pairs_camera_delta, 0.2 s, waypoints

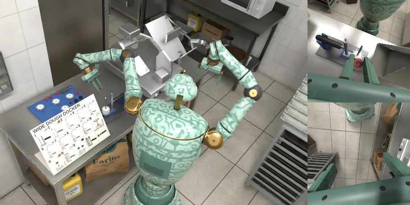R 305 -133 1649, -11 70 71, -91 -36 22, 110. L -348 -90 1848, 48 81 32, -52 56 -64, 21. Base. Camera 1498, 11 -70 -71

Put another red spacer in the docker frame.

R: position x=-1 y=+0 z=+0 | L: position x=+13 y=+13 z=-5 rotation rx=-1.2 ry=+4.1 rz=+3.5 grip=-4 | base forward=+0 left=+0 turn_left=+0.0
